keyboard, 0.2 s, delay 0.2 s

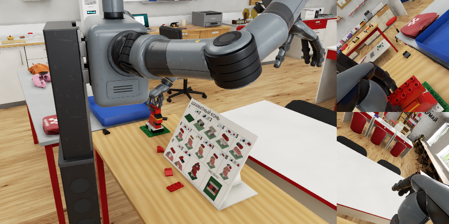R 383 227 888, 1 100 0, 95 -1 30, 96, tips 17 -13 122, 29 106 123, 6 107 125, -18 107 121. L -67 620 1454, 0 100 -3, 90 1 44, 25, tips 16 -24 123, 25 -66 125, 6 -65 125, -14 -42 56. Base. Camera 760, 0 40 91, 100 0 0

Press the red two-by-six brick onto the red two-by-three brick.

L> d1 f5 x15
